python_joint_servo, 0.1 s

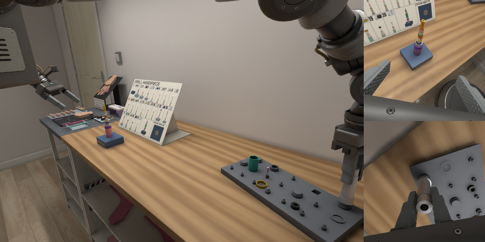R joints 74 82 -121 46 -51 28 -150, 251 -831 106, 0 -1 -100, -57 82 -1, 23. L joints 92 41 -123 103 -14 11 72, 542 129 210, 13 -72 -68, -98 -18 0, 110. Torso joints 848. Camera -221 -543 390, 93 21 -31, 20 -98 -5
right.servo_j([1.292, 1.429, -2.109, 0.804, -0.889, 0.489, -2.610])
right.gripper.move(0.023)
left.servo_j([1.611, 0.722, -2.145, 1.794, -0.245, 0.194, 1.263])
left.gripper.move(0.110)
torso.move(0.848)

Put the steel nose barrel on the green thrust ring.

right.servo_j([1.471, 1.518, -2.038, 0.957, -1.083, 0.305, -2.659])
right.gripper.move(0.000)
left.servo_j([1.611, 0.724, -2.146, 1.795, -0.244, 0.194, 1.262])
